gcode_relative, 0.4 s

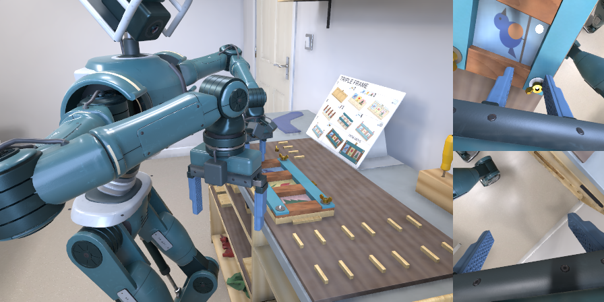R 300 -331 194, 0 0 -100, 94 -34 0, 110. L 326 224 68, 1 1 -100, -88 -47 -1, 44. Base. Camera 368 -844 515, -12 92 -36, 99 12 -2

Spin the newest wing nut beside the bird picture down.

T2 G91 G1 X-8.5 Y32.4 Z-0.4 A0.0 B0.0 C0.0 S44.2
